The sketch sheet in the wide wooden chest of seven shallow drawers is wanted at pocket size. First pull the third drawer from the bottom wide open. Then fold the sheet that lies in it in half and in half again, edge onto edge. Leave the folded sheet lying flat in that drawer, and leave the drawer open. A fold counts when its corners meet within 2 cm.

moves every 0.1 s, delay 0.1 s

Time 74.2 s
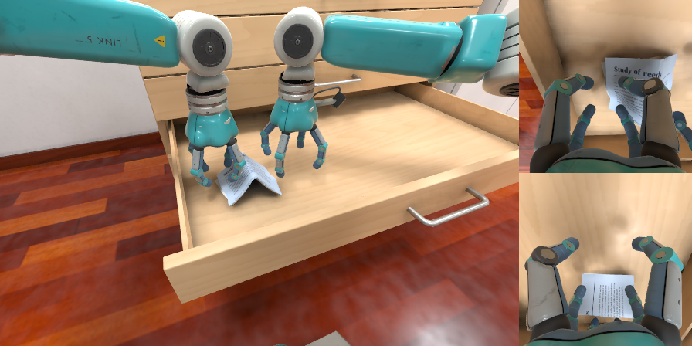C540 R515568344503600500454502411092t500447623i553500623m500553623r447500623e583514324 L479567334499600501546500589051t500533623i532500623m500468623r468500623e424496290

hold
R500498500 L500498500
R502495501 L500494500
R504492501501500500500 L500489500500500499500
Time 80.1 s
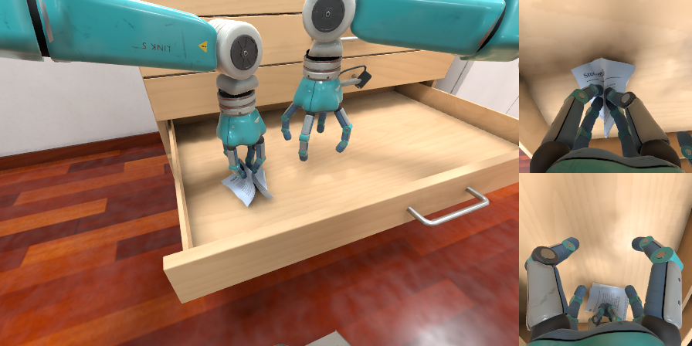C540 R525560347505600502454504411092t500447623i553500623m500553623r447500623e592508324 L492570339506600502544495590006t500507625i512500626m500488625r492500625e437497290

Lt500496498i495500497r509500501
Lt500488493i481500490m500517490r516500490
Lt500479486i469500480m500529480r528500476
Lt500472479i461500468m500538469r536500463
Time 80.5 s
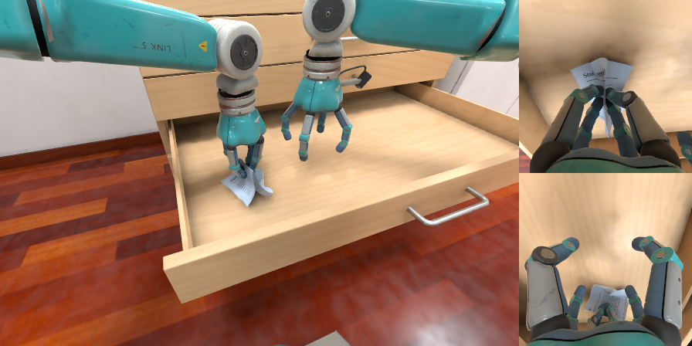C540 R525560347505600502454504411092t500447623i553500623m500553623r447500623e592508324 L492570339506600502544495590004t500507624i511500625m500489624r493500626e437497290

Lr535500466
hold
L500498500m500536471
L500497500
L501495500
L500495499
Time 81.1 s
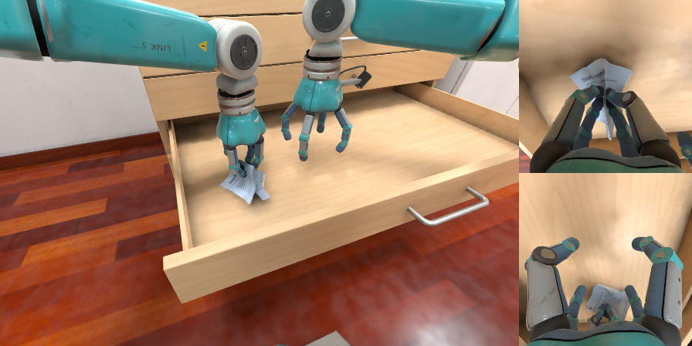C540 R525560347505600502454504411092t500447623i553500623m500553623r447500623e592508324 L492569339506600502544495590003t500506624i510500625m500490624r493500625e437497290

L500495499
L500495500
L500495500
L500495499
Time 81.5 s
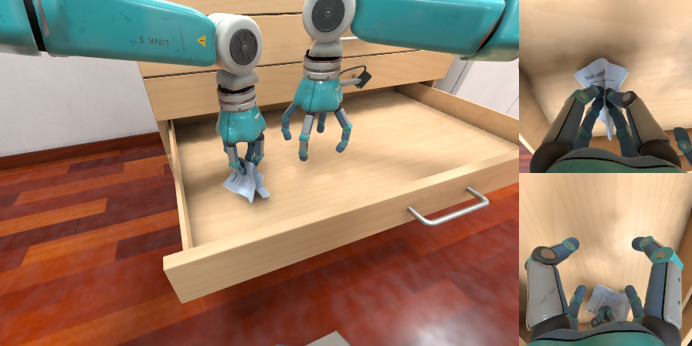C540 R525560347505600502454504411092t500447623i553500623m500553623r447500623e592508324 L492568339506600502544495590003t500506624i510500625m500490624r493500625e437496290

L500496499
L500496500
L500496500
L500496499
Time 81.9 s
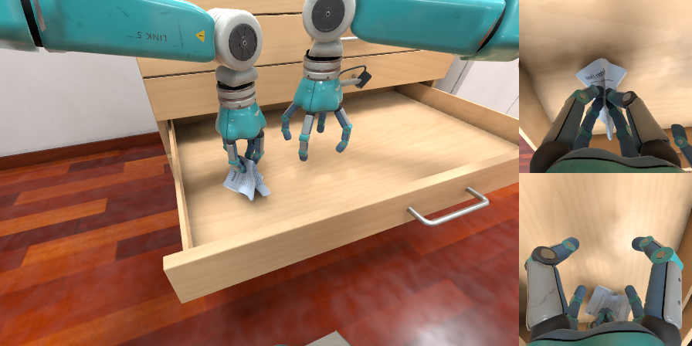C540 R525560347505600502454504411092t500447623i553500623m500553623r447500623e592508324 L492566339506600502544495590003t500506624i510500625m500490624r493500625e436495290

L500497499
L500497500
L500497500
hold
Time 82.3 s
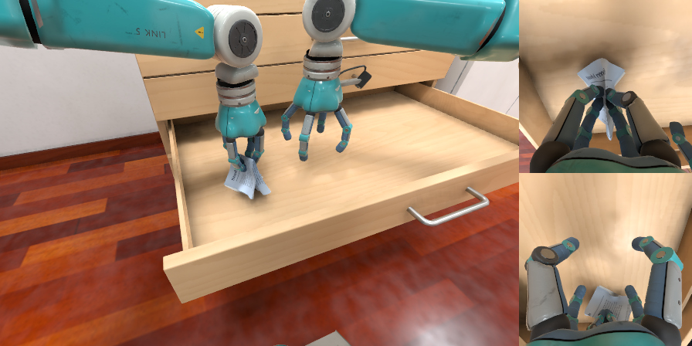C540 R525560347505600502454504411092t500447623i553500623m500553623r447500623e592508324 L492566339506600502544495590003t500506624i510500625m500490624r493500625e436495291

L500497499
hold
L500497500
hold
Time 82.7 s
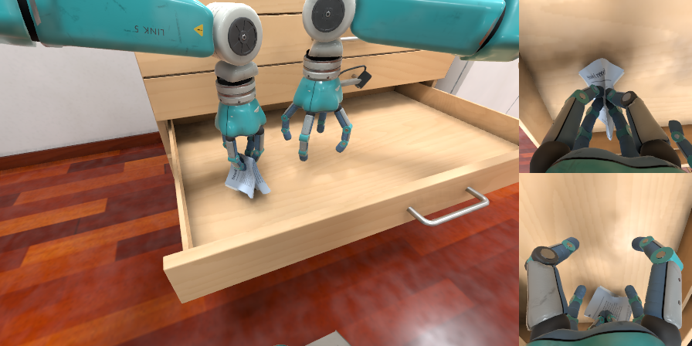C540 R525560347505600502454504411092t500447623i553500623m500553623r447500623e592508324 L492565339506600502544495590003t500506624i510500625m500490624r493500625e435495291

L500497500
hold
hold
hold
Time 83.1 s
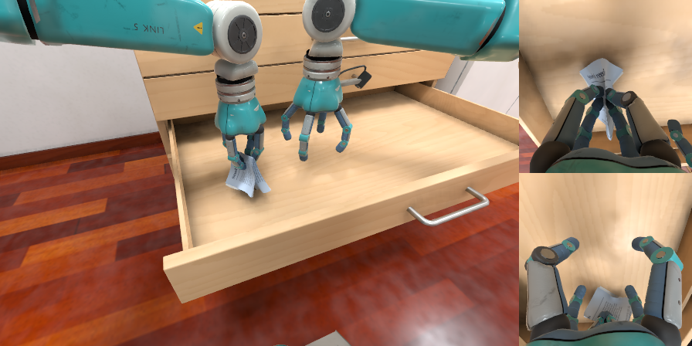C540 R525560347505600502454504411092t500447623i553500623m500553623r447500623e592508324 L492565339506600502544495590003t500506624i510500625m500490624r493500625e435495291

L501497499503499497500
L501496499506497493500
L501496500509497491500
L502495500511496489500
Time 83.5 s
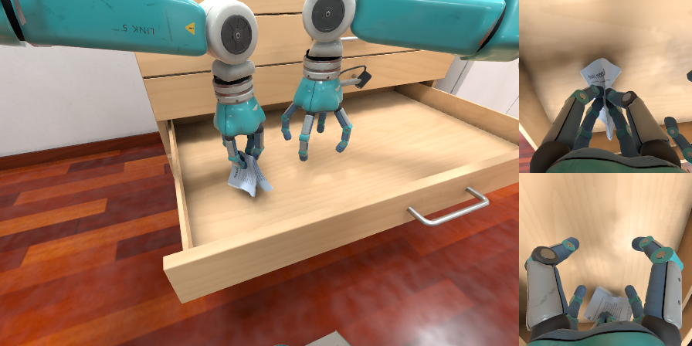C540 R525560347505600502454504411092t500447623i553500623m500553623r447500623e592508324 L492564339513599509541487590003t500506624i510500625m500490624r493500625e428496291

L502495500512496488500
L502495500512496488500
L504496500511496488500
L505497500511496488500
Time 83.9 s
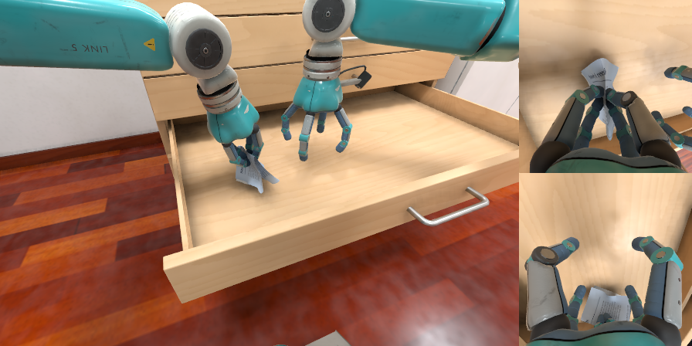C540 R525560347505600502454504411092t500447623i553500623m500553623r447500623e592508324 L494562340529592527532464588003t500506624i510500625m500490624r493500625e416500288

L506499501512496488500
L507500501512496488500
L507500501512496488500
L507501502512496489500
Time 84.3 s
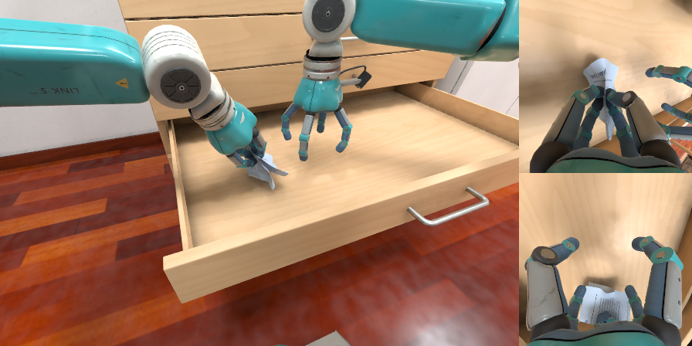C540 R525560347505600502454504411092t500447623i553500623m500553623r447500623e592508324 L497562341542579544518445581003t500506624i510500625m500490624r493500625e411509282

L507501502511496489500t500474480
L507501501511496488500
L504502500510497490500
L507500499508499492500e508532472
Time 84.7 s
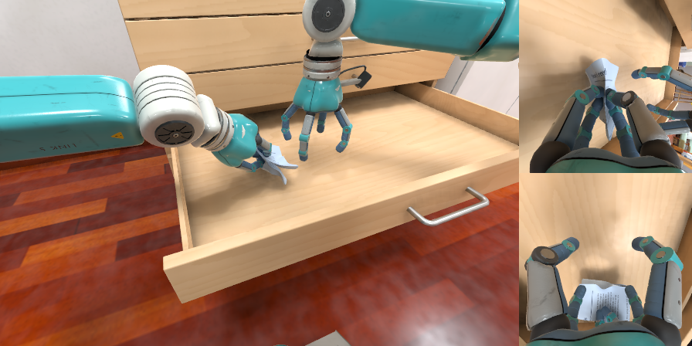C540 R525560347505600502454504411092t500447623i553500623m500553623r447500623e592508324 L500563342551563559503430571003t500506624i510500625m500490624r494500625e410520273

L504500500507498494500e523548452
L494507500e520541455
L487512498501498499500r534500468e504518476
L488511497e494505490
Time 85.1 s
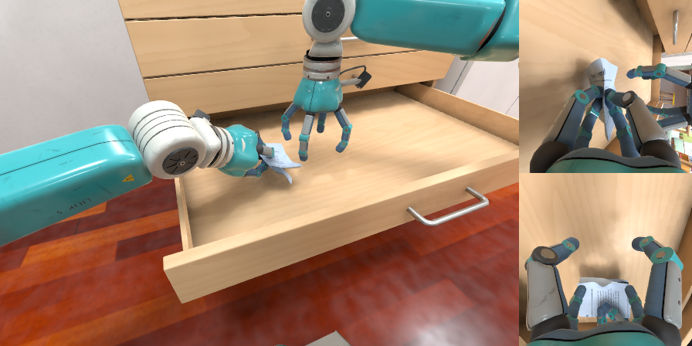C540 R525560347505600502454504411092t500447623i553500623m500553623r447500623e592508324 L500565342554555564497425566003t500506624i510500625m500490624r493500625e417533259

L489509495
L489509495
L490507496
L491506497
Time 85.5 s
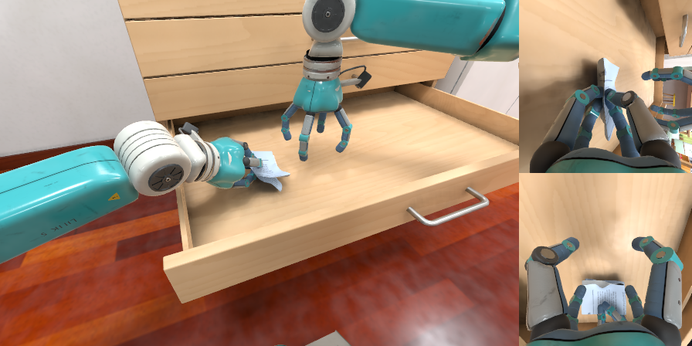C540 R525560347505600502454504411092t500447623i553500623m500553623r447500623e592508324 L494570340554554565496425566003t500506624i510500625m500490624r493500625e414535256

L493504497
L496502498
hold
hold
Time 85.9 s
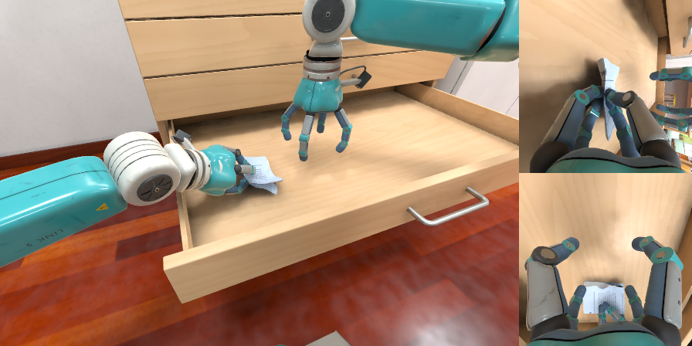C540 R525560347505600502454504411092t500447623i553500623m500553623r447500623e592508324 L491572339554554565496425566003t500506624i510500625m500490624r493500625e411536254

hold
R493502498
R486505497
R484506497
